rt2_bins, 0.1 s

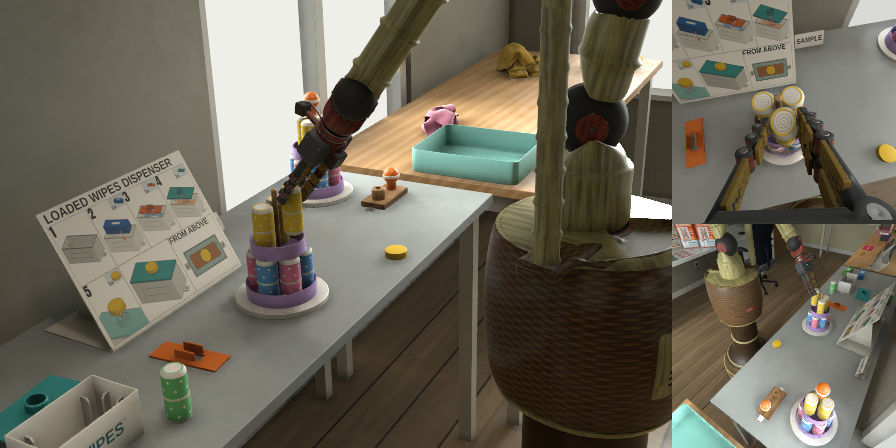R 524 283 251, 61 9 -78, 16 -99 1, 38. Camera -828 1301 901, 71 -59 -39, -65 -75 -5

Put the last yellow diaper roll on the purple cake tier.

0 129 129 126 129 128 128 187
